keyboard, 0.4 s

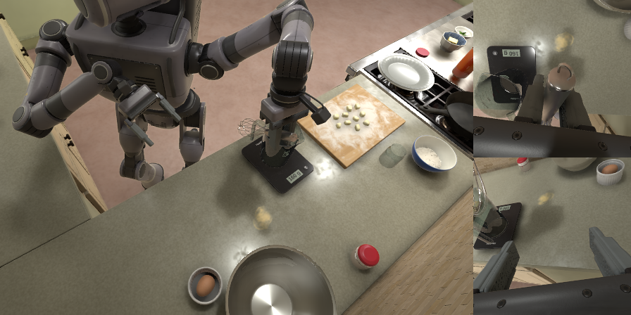R -156 635 485, 70 51 -49, -63 13 -76, 94. L 146 527 387, 9 98 -16, -87 1 -49, 24. Camera 838, 7 84 53, 100 -8 0

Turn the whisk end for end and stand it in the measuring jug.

L> d63 r24 w33 e2 l12 x10
